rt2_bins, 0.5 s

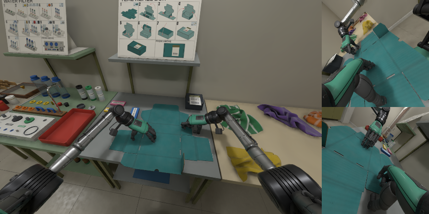R 561 -129 3, 6 21 -98, 22 95 22, 28, tips 16 17 107, 16 77 108, 6 43 75, -10 40 66, -21 39 60. L 473 132 16, 2 -2 -100, -1 100 -2, 96, tips 15 7 123, 21 -106 124, 4 -106 125, -12 -107 122, -28 -104 102. Base. Head 4 38. Camera 98 7 561, 77 6 -63, 7 -100 0

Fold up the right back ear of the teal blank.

0 128 137 130 128 128 128 179 128 128 128 128 128 128 128 128 128 128 128 128 128 128 128 128 128 128 128 128 128 1 128 128 128 128 128 128 128 128 128 128 128 128 128 128 128 128 128 128 128 128
